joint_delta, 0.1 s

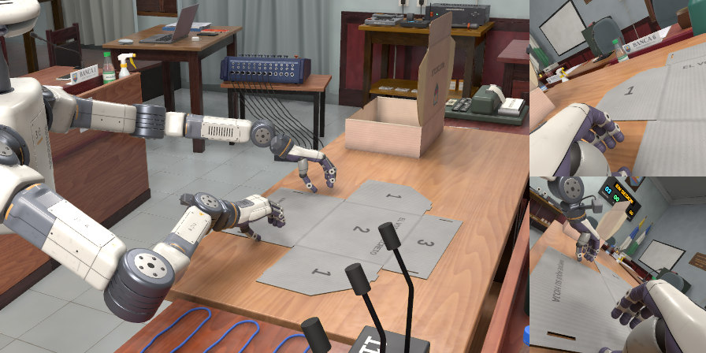R joints 55 27 -78 101 0 -41 69, 604 57 30, 44 34 -83, 72 43 55, 38, tips 17 19 125, 21 73 125, 4 72 125, -12 73 122, -27 75 109. L joints 67 37 -68 49 75 -29 11, 805 319 22, 29 -22 -93, -96 -1 -29, 31, tips 11 -27 123, 21 -73 125, 4 -72 125, -12 -73 122, -27 -75 109. Torso joints 592. Camera 399 -1351 695, 14 93 -35, 99 -15 -1

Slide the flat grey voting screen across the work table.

R500546501507509532514502t498498500i500500500m500500500r500500500l500499500 L471556485634365516672510t506511502i500500500m500500500r500499500l500500500
